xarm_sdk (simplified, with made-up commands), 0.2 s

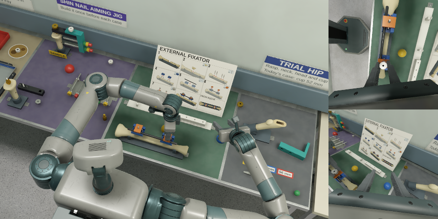R 585 -351 230, 67 37 -64, 48 -88 -1, 58. L 495 -122 139, 0 0 -100, 96 26 0, 26. Base. Camera -350 -272 1635, 54 12 -83, 29 -95 6
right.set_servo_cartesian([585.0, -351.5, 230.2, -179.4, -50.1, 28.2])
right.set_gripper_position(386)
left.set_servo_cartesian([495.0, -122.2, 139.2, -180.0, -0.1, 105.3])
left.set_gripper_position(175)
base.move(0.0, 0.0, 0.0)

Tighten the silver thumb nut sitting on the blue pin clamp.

right.set_servo_cartesian([585.0, -351.7, 230.0, -179.5, -50.1, 28.2])
left.set_servo_cartesian([494.7, -122.1, 138.3, -180.1, -0.4, 105.4])
left.set_gripper_position(0)
base.move(0.0, 0.1, 0.0)
